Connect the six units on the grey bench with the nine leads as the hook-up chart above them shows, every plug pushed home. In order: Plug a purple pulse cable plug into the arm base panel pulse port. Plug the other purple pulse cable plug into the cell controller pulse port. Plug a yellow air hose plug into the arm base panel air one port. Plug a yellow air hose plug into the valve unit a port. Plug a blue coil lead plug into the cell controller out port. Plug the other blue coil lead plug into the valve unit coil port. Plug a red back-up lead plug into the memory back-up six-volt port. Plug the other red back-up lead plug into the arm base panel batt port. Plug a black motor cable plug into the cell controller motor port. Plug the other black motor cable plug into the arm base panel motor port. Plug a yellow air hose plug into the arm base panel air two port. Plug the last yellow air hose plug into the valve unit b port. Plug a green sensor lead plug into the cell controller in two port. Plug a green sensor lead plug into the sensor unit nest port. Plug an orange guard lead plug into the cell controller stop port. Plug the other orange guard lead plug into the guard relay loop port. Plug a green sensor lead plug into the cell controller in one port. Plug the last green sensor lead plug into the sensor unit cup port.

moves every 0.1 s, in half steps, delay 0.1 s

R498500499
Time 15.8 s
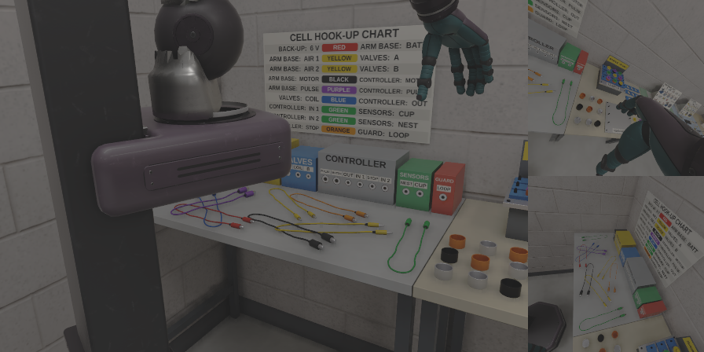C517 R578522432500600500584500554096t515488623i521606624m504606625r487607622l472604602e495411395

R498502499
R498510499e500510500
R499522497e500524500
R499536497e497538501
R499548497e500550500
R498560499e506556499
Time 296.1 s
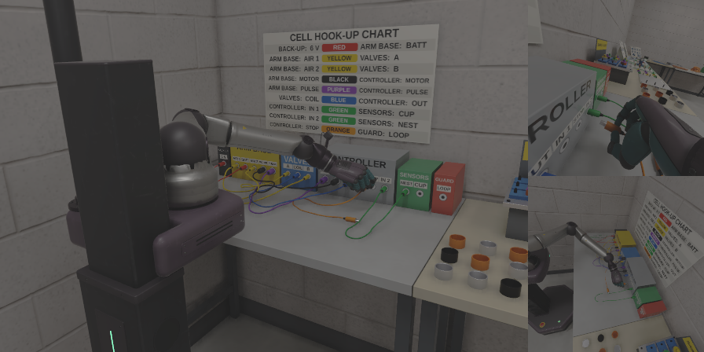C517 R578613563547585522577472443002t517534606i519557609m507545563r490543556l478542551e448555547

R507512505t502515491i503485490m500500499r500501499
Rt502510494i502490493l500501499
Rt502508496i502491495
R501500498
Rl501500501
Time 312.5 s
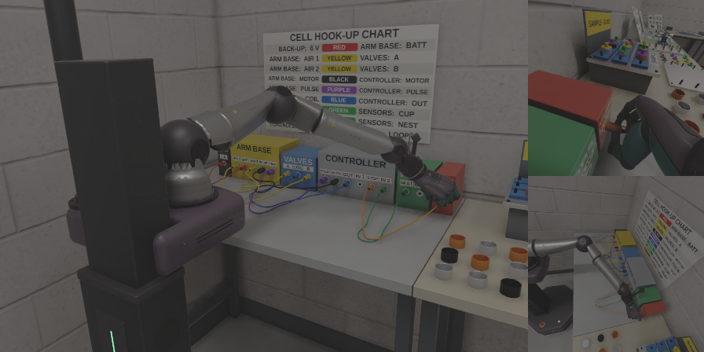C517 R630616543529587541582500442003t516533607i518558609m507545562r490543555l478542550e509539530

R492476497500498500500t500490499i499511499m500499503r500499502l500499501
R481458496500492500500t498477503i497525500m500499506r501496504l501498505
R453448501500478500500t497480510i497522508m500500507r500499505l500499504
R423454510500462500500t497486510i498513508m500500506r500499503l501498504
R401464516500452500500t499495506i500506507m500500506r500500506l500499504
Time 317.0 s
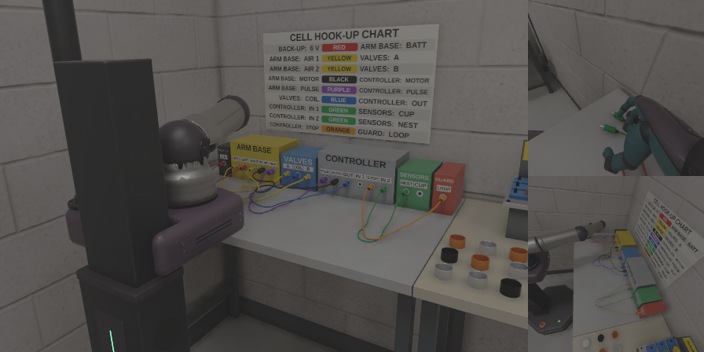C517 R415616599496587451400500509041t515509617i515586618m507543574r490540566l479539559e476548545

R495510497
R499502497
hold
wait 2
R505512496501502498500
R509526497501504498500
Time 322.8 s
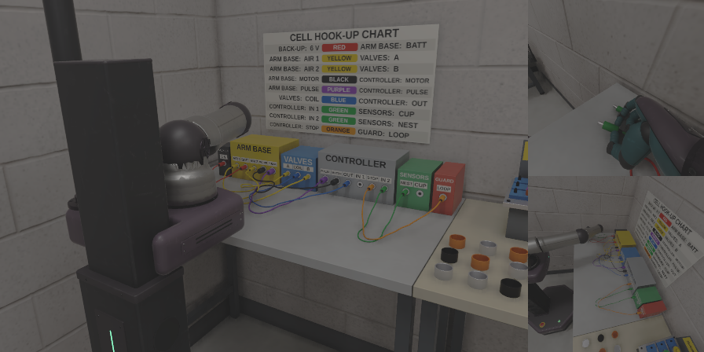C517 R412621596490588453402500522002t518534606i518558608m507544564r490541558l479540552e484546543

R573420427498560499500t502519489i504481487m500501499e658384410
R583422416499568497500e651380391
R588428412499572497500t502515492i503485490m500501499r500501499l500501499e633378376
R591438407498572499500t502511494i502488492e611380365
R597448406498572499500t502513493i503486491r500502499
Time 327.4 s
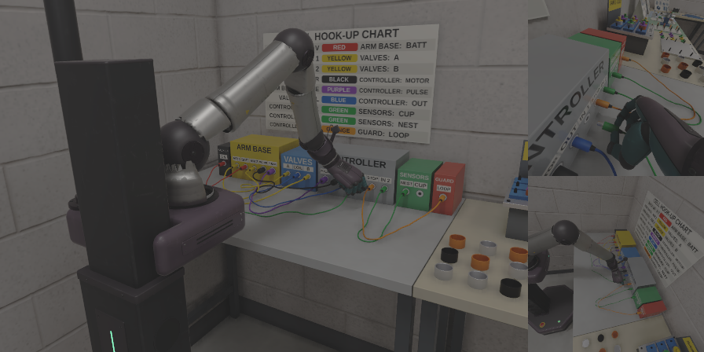C517 R570616571517588544582512444003t518534606i518557608m507545563r490543556l478542551e518504504

R511496515491504506500
R516496523489506509500
R515496520489504509500
R511498515
R508498510496502502500
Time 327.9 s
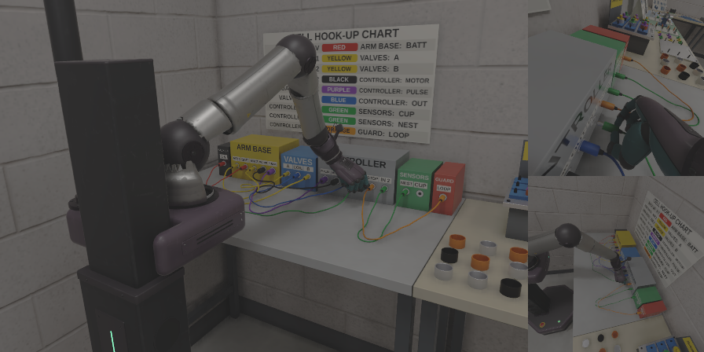C517 R572616575514591538580512441003t518534606i518557608m507545563r490543556l478542551e520509506

R506498509
R504498508
R505498506
R504498505
R504498505
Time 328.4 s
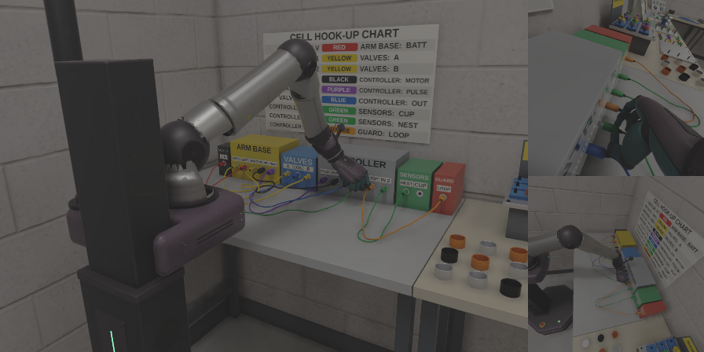C517 R574616576514592537579512440003t518534606i518557608m507545563r490543556l478542551e520510507

R503498507
Rt502510496i503488491
Rt502512495i503487490
Rt502514494i503485489
Rt503515493i504484488
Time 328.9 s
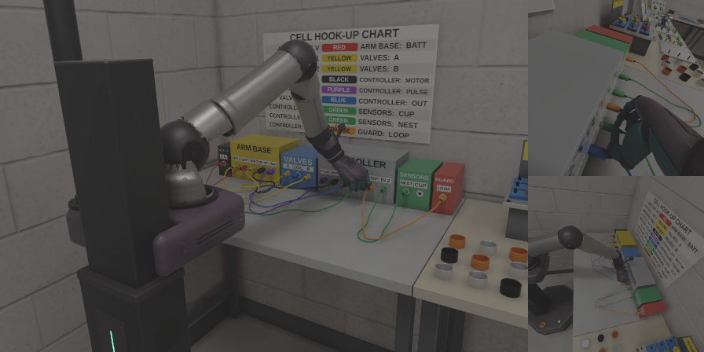C517 R574616577514592537579512440003t517534606i519557608m507545563r490543556l478542551e521511507

Rt503517491i504482486
Rt503518490i504481485
R499496504
R501496506t503518491
R503496509
R504496512
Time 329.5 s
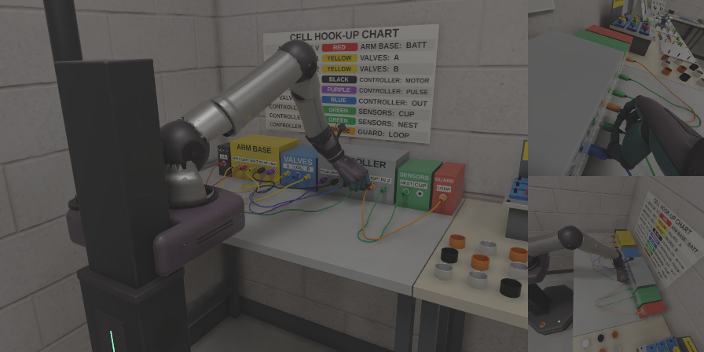C517 R574616577514592537579512440002t517534606i518557608m507545563r490543556l478542551e521511507

hold
hold
R498496506
R499496504
hold
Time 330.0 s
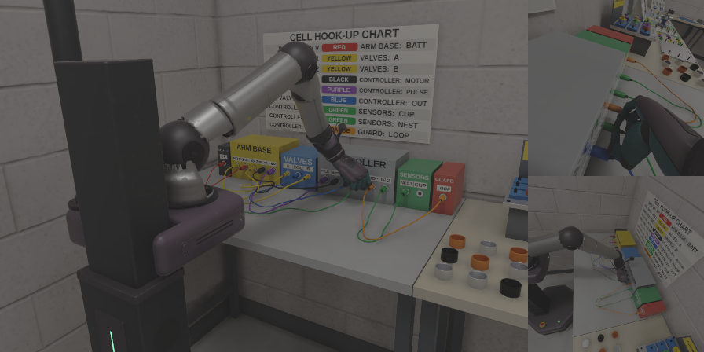C517 R574616578514592537579512440002t517534606i518557608m507545563r490543556l478542551e521512508

hold
Rt503513494i503485490
R498496503t501505498i501494497
Rt500499500i500501500
R496494502t500497500i499503500
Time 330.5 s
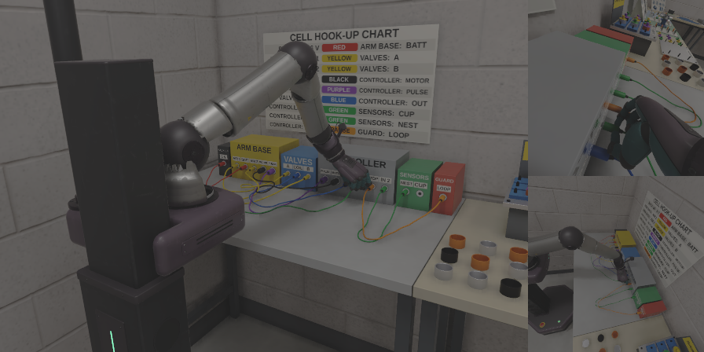C517 R574616578514592537579512440002t517534606i518557609m507545563r490543556l478542551e521511508

R495494497505498496500t500495500i500505499
R492496487510496492500
R490502479515494489500t500499500
R488508475515494489500t501505500i500495500m500498512r500497511l501497509
R491510482512496494500t501505500i500495500
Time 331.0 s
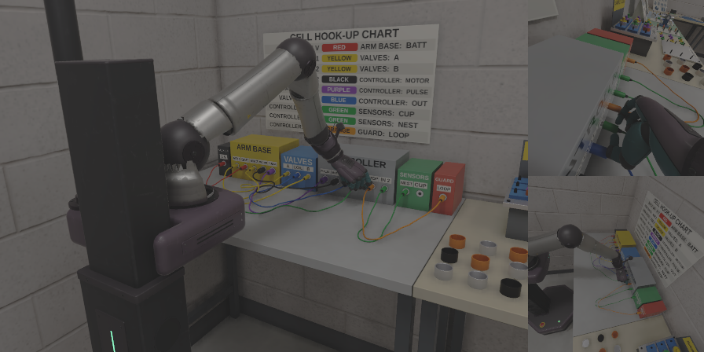C517 R573615577517589543581512443009t517530606i518563608m507545563r490543556l478542551e519508506

Rt501504500r500498509
R499502497t500503500i500495500
Rt500502500i501495500
Rt500502500i501495500
R500498500t500499499i500498499
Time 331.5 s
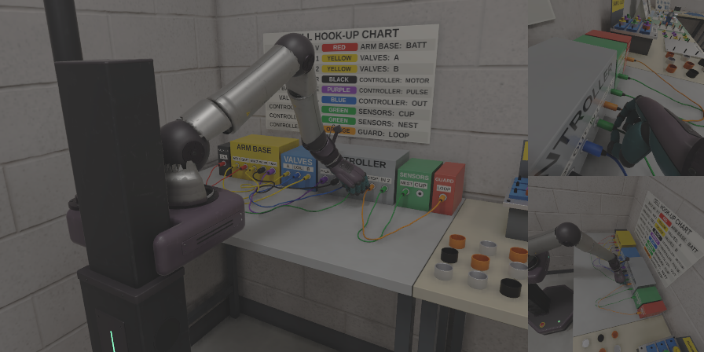C517 R573617575518587546582512444000t517535607i519555609m507543574r490540566l479539560e519507506

Rt501504497i501495496m500500498r500500498l500501498
R501498503t501509495i502490494m500500497r500500497l501500497
R499498504500502500500t501511495i502489494m500500497
R502496508500504500500t501511495i502488493m500500497r500500497l501500497
R501496513500504500500t501512493i501486491m500500497r500500497
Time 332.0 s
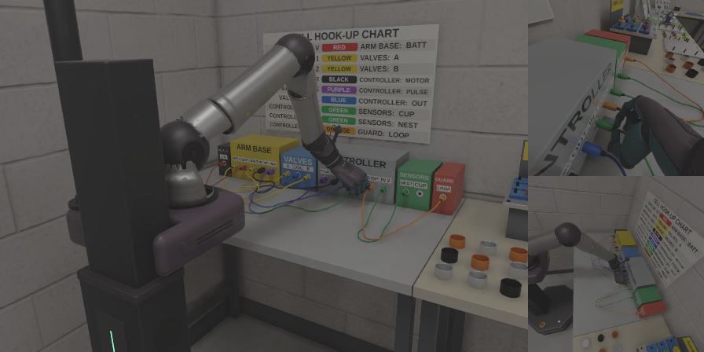C517 R573617575519587546582512443000t518536606i521555609m507543571r490540563l479539557e519508506

R502494518501504498500t501513493m500500497l500500497
R505494518501504498500m500500497r500500497l500500498
R505494521m500500497l500501498
R507494522
R505492521i503485490m500500497r500501497l500501498
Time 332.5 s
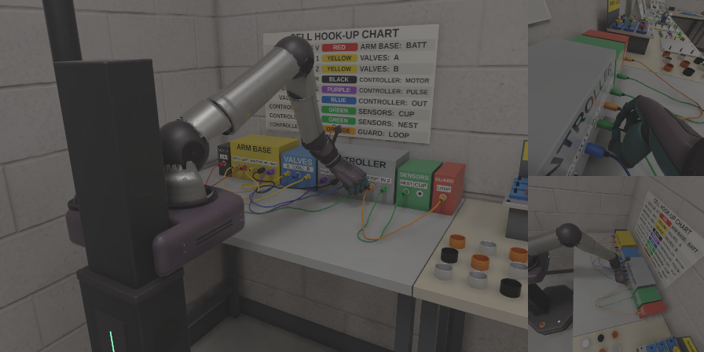C517 R573617577520587545580512441000t517538605i519555609m507543567r490540559l479540553e519509508

R504494519
R505498521
R507498517m500501498r500501499l500501499
R510496514
R509492511
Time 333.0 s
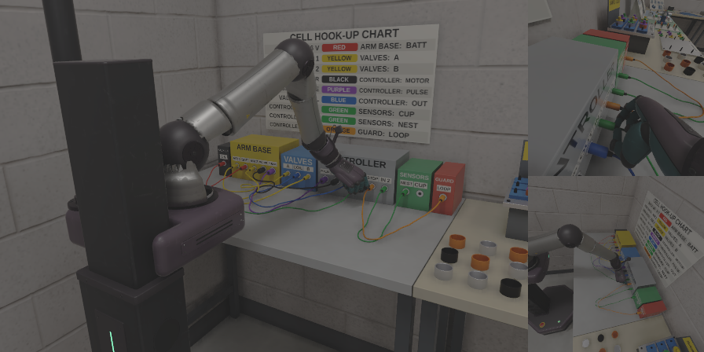C517 R574617577521587545579512440000t516539604i519555609m507544563r490542557l478541551e519510508

R509488511m500501499r499501499l500501500
R505490506500494500500
R502492501500490500500
R503492499
R502494501
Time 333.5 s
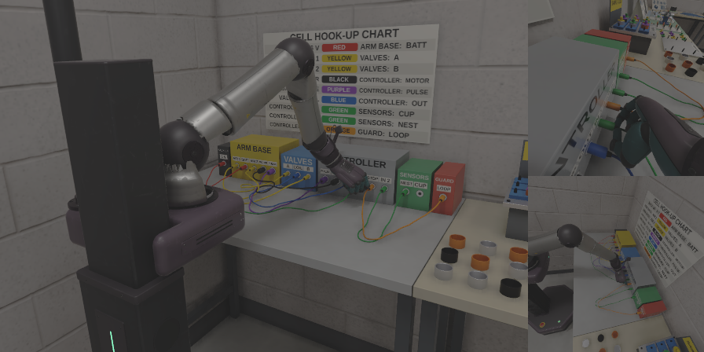C517 R574617577519587545581512443000t516539604i519555609m507545562r490542556l478542551e519509507

R502494501
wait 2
Rr500501500
R502494501t502507497i502490493m500499503r500500502l500499501
Rt502500500i501499497m500498507r500499503l501499503
Rt501494502i499506499m499500508r500498508l501498507
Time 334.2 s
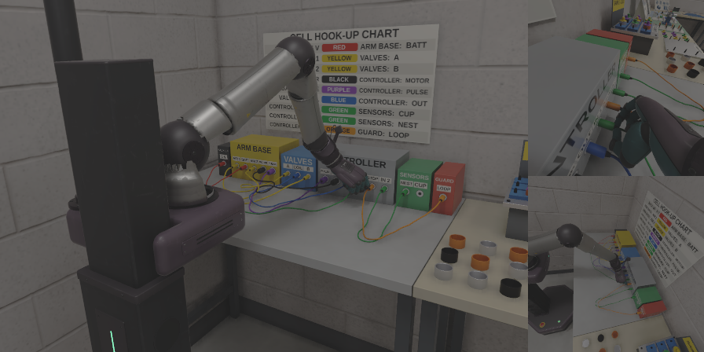C517 R573617577518587545582512444000t517539604i520555609m507544565r490542558l478541552e519509507

R502492501i498506499m499500509r500499505l501498506
Rt501493503i499506499
Ri499505500m500500502r500500502l500499502
Rt500498501i499503500m500500501l500500502
Rt500501500r500500502
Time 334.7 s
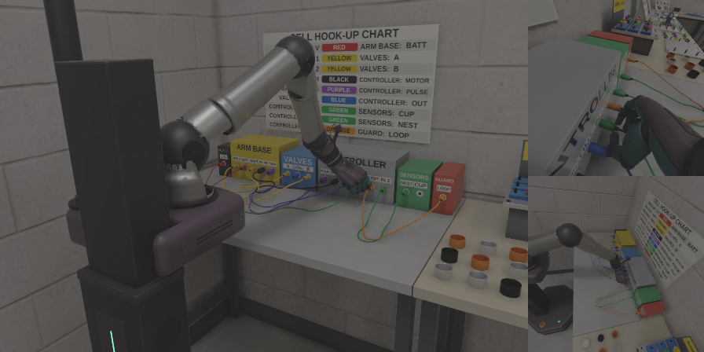C517 R574616577519587546582512444006t518531607i518561607m506544574r490541564l478539559e519508507

Rr500500502
R498494496
R493476493500498500500r500499501
R481456492501494498500t499494500i498508501
R452442496501482498500i499506500
R418440499501470498500i500504500
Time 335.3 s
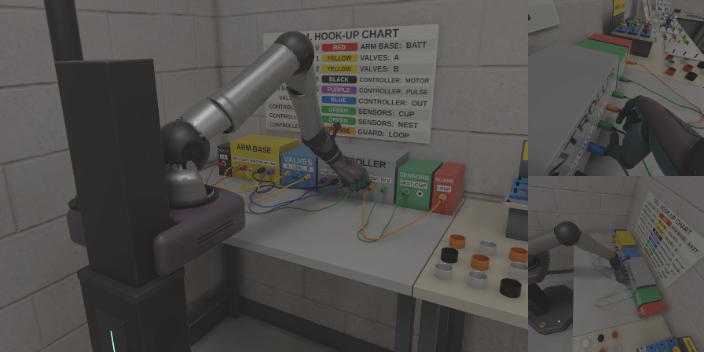C517 R571611576518587546584512446012t517529607i517568608m506544574r490540566l478539560e517504505

R388448503499460497500t500498500
R370458505499452497500i500499500
R360470505498450496500
R357480506498448496500
R355490506498448496500
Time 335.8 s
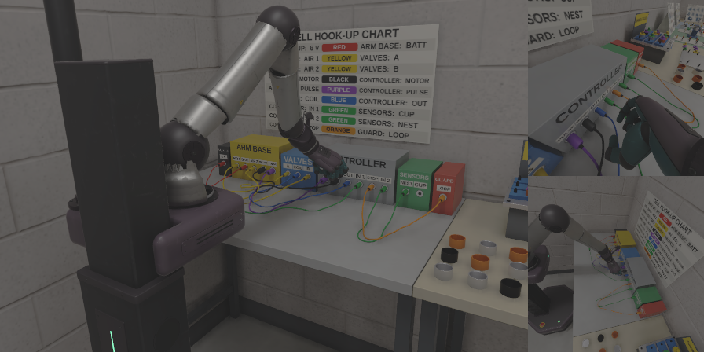C517 R547603578505587549596509474014t517527607i517568608m506544574r490540566l478539560e508490500

R355496506499448497500
R352498507499448497500
R352498507499448497500
R353498505499448497500
R353498508501448498500
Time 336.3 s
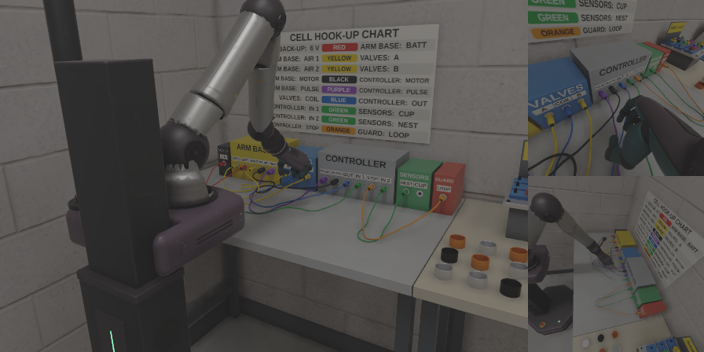C517 R517603579490587547599506509014t517527607i517568608m506544574r490540566l478539560e501485500

R355500506502448497500e488496506
R355500509502448497500e490500510
R356498507502448497500e490502515
R355498509502448497500e486504520
R353504508502448497500e489510526
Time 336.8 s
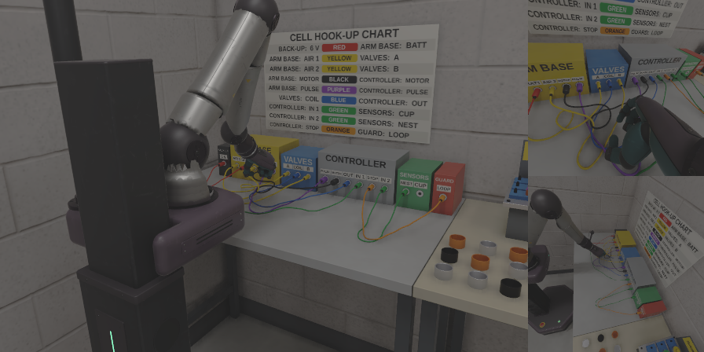C517 R488603581476587542590504543014t517527607i517568608m506544574r490540566l478539560e498484502

R356512507502446497500e492520536
R361528508502446497500e502538550
R363544507504446498500
R373562507503450499500
R388574507503454499500
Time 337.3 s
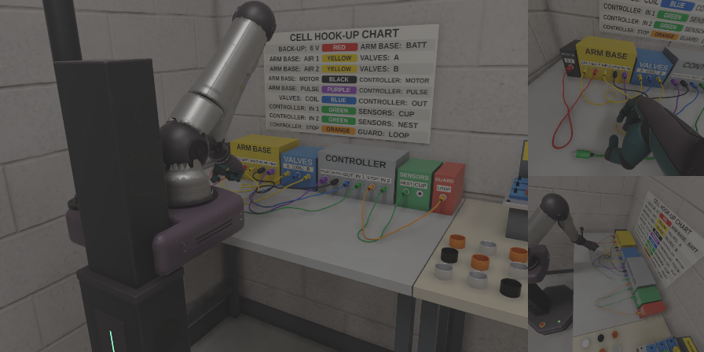C517 R460609583465588533569501572014t517527607i517568608m506544574r490540566l478539560e498492512

R417576503503464499500
R448568501503476499500
R475546497
hold
hold
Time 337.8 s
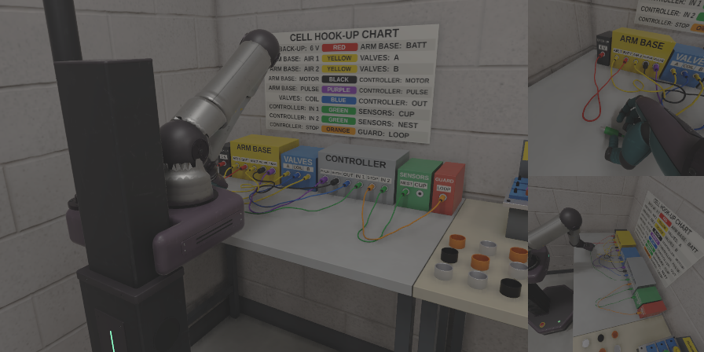C517 R448621583460588527556500583014t517527607i517568608m506544574r490540566l478539560e500505522

R501502498
hold
hold
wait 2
R503512502500498500500
R504526505500496500500t501505500i501495500
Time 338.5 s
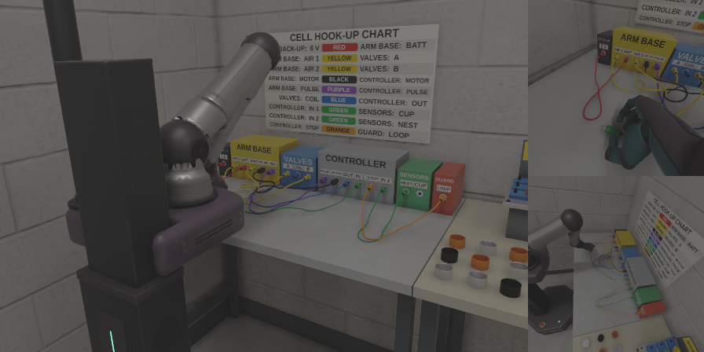C517 R449622583460587527556500583014t517527607i517568608m506544574r490540566l478539560e500506523

R505536506
R503536502t500504500i500495500
R502524501t500502500i500495500
R499514497i501495500
Rt500501500i501495500
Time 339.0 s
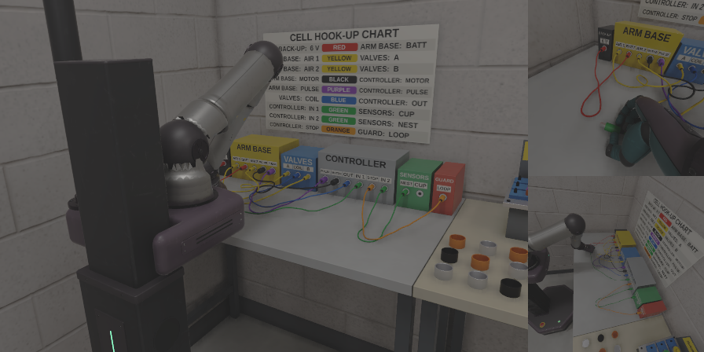C517 R449628584459588526555500584006t518532607i518561608m506544574r490540566l478539560e502512525

Rt500503500i501495500
Rt500501500i500499500
R501500498t500502498i500497498r500500499l501500499
Rt501504497i501495496m500500497r500500497l501500497
Rt501507496i501493496
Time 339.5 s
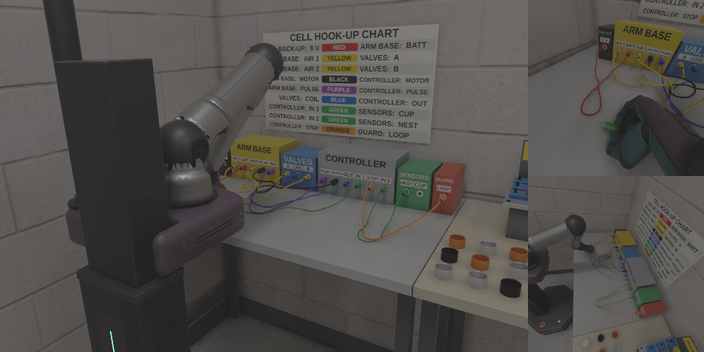C517 R449628584459588526555500584003t518533606i519558608m506544574r490540566l479539559e502512526

Rm500500497r500500497
Rt500507497i501492496m500500497r500500497l501500498
Rm500500497l501500498
Rm500500497r500500497l500500498
R501486498t501511494i503487493m500500497r500500497l500500498
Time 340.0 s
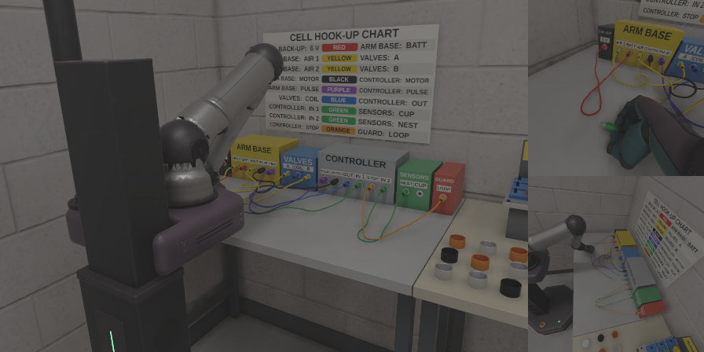C517 R449629584460588526555500584002t518534606i518558608m506544569r490540561l479539555e502512526

R502462497t502517491i504482489m500500497l500500498
R517440493500506500500t502518490i504482488m500500497r500501498l500501498
R540424484499514502500i504481488m500500497r500501498l500501498
R568418476496524502500t502519490m500501498e501412428
R591414471495532504500m500501498r500501498l500501499e500406412
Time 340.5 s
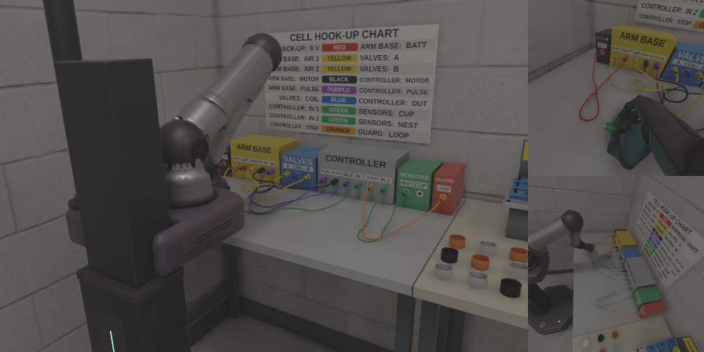C517 R453620583460588528558500581002t517534606i519557608m506544564r490540558l478540552e501501519

R606418467495536504500
R616424463495538504500
R622440461494538505500i504482487r500502499l500501499
R631456459494540505500
R636474458494540505500
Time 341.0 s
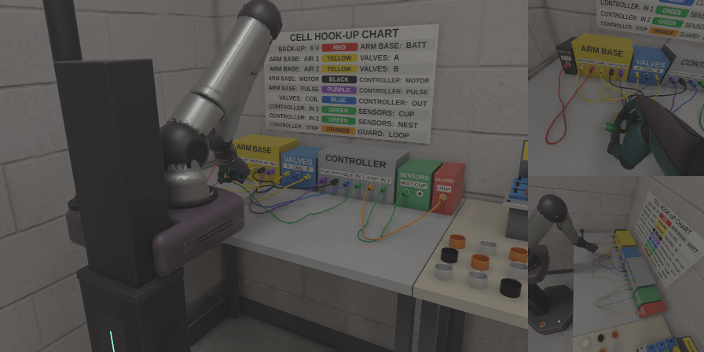C517 R474605577465588534576505565002t517534606i518557609m506545563r490542556l478542551e500485500

R639486458497540505500
R639494458497538505500
R639498458497538505500
R639498458497538505500e516492463
R637498457497540505500e514494469
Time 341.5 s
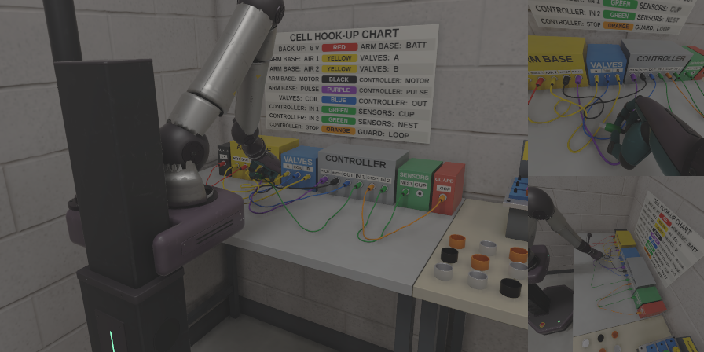C517 R502603570472587540590510542002t517534606i518557609m506545563r490543556l478542551e502481491

R639498458497540505500
R639498458498540506500
R639500458498538506500
R639500458498538506500
R637500457498538506500
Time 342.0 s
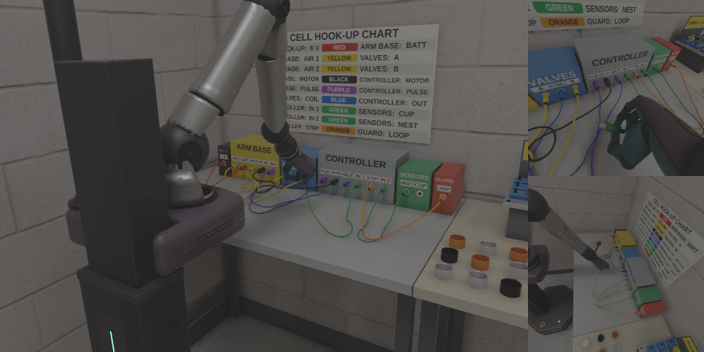C517 R530603562480587545598515516002t517534606i518557609m506545563r490543556l478542551e504480487

R636498458498538506500
R628498460498536506500e490508532
R613498467499532504500
R598498471499528504500
R597498473501528503500e507516525
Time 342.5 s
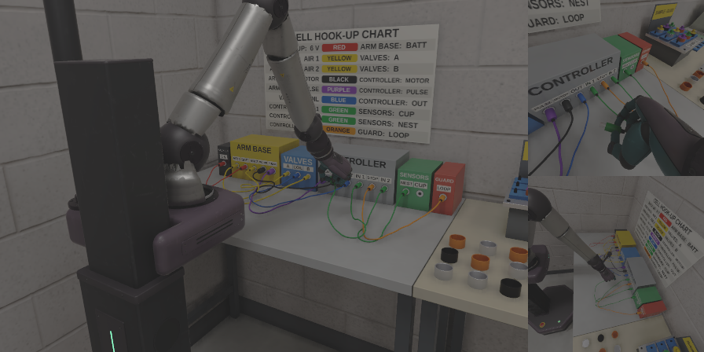C517 R555603555487587548598519492002t517534606i518557609m506545563r490543556l478542551e503482492

R608496468501530503500e546526483
R623500464501536506500e581536447
R632508458502538508500
R633518459502540508500
R631528459503538507500
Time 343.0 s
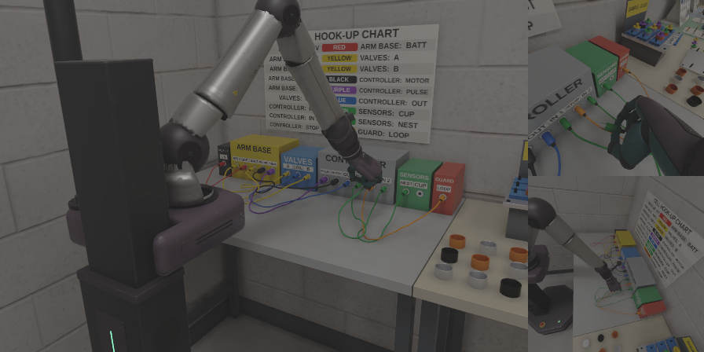C517 R578604549495586550593523471002t517534606i518557609m506545563r490543556l478542551e515489486

R628538463503538507500
R624546465504538505500
R613550474502534504500
R588546493501524503500
R560536508502514501500
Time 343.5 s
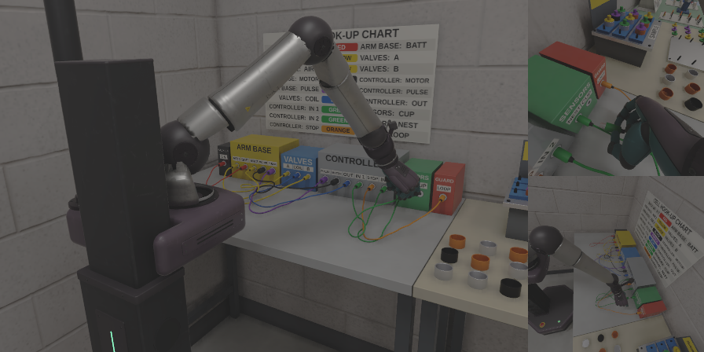C517 R603612543504586552582527449002t517534606i518557609m506545563r490543556l478542551e529505483

R531520512
hold
Rt503518490i504481486
R500500500
hold
